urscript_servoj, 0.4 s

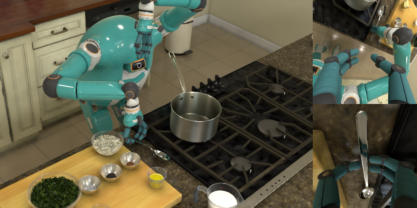R joints 90 85 -56 110 -89 86 130, 512 -307 922, 16 2 -99, -12 99 0, 17, tips 0 -18 129, 12 17 130, -12 17 130. L joints 155 32 -69 86 -63 86 28, 357 -157 1209, 23 -30 -93, 34 -86 37, 28, tips 0 23 146, 12 -22 147, -12 -22 147. Torso joints 404. Camera 1562 -1239 2108, -58 57 -58, 67 74 6
servoj([1.5698, 1.4903, -0.9827, 1.9124, -1.5487, 1.4926, 2.2761]) # right
rq_move(220) # right
set_thumb([0.000, -0.018, 0.129]) # right
set_index([0.012, 0.017, 0.130]) # right
set_middle([-0.012, 0.017, 0.130]) # right
servoj([2.7035, 0.5649, -1.2123, 1.4924, -1.1035, 1.5030, 0.4823]) # left
rq_move(199) # left
set_thumb([0.000, 0.023, 0.146]) # left
set_index([0.012, -0.022, 0.147]) # left
set_middle([-0.012, -0.022, 0.147]) # left
set_torso([0.404])

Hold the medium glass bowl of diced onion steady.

servoj([1.5639, 1.4894, -0.9844, 1.9138, -1.5535, 1.4865, 2.2772]) # right
rq_move(214) # right
set_thumb([0.000, -0.019, 0.129]) # right
set_index([0.012, 0.019, 0.130]) # right
set_middle([-0.012, 0.018, 0.130]) # right
